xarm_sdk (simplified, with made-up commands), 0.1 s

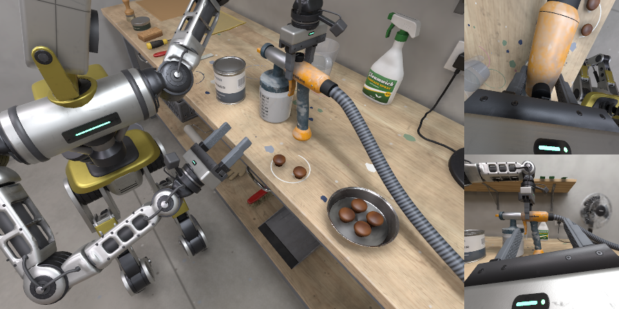R 283 257 1044, -5 91 41, 97 -5 23, 81. L 207 516 1078, 1 -1 -100, -2 -100 1, 52. Camera 654 22 1457, -58 35 -73, 56 83 -4
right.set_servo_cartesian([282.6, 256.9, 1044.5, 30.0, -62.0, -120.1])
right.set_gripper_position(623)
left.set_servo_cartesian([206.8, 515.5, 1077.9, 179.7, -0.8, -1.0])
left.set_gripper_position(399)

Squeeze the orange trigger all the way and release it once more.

right.set_servo_cartesian([282.1, 256.5, 1044.9, 30.0, -61.9, -120.1])
left.set_servo_cartesian([206.4, 515.1, 1073.6, 179.6, -0.7, -1.1])
left.set_gripper_position(322)
